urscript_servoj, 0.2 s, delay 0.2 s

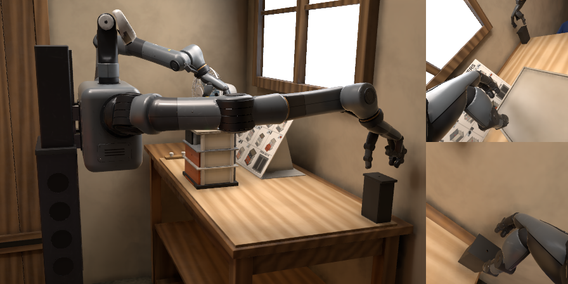R joints 79 60 -69 58 82 -58 17, 773 -385 929, 0 0 -100, 100 0 0, 70, tips 17 3 124, 28 90 125, 6 90 124, -13 40 67. L joints 3 130 22 137 114 -44 35, 460 170 1018, 0 0 -100, -91 42 0, 50, tips 17 -13 123, 27 -80 124, 6 -80 124, -13 -40 67. Torso joints 513. Base. Camera -89 -1456 1262, 30 93 -21, 95 -31 1
servoj([1.3757, 1.0545, -1.1970, 1.0189, 1.4389, -1.0051, 0.2939]) # right
rq_move(68) # right
set_thumb([0.017, 0.003, 0.124]) # right
set_index([0.028, 0.090, 0.125]) # right
set_middle([0.006, 0.090, 0.124]) # right
set_ring([-0.013, 0.040, 0.067]) # right
servoj([0.0558, 2.2610, 0.3907, 2.3937, 1.9852, -0.7701, 0.6188]) # left
rq_move(121) # left
set_thumb([0.017, -0.013, 0.123]) # left
set_index([0.027, -0.080, 0.124]) # left
set_middle([0.006, -0.080, 0.124]) # left
set_ring([-0.013, -0.040, 0.067]) # left
set_torso([0.513])
set_base([0.000, 0.000, 0.0000])

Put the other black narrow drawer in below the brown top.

servoj([1.3442, 1.0568, -1.1959, 1.0364, 1.4274, -0.9685, 0.2980]) # right
rq_move(67) # right
set_thumb([0.017, 0.003, 0.123]) # right
servoj([0.0544, 2.2622, 0.3916, 2.3931, 1.9857, -0.7694, 0.6186]) # left
set_thumb([0.018, -0.014, 0.123]) # left
set_base([0.000, 0.000, 0.0002])
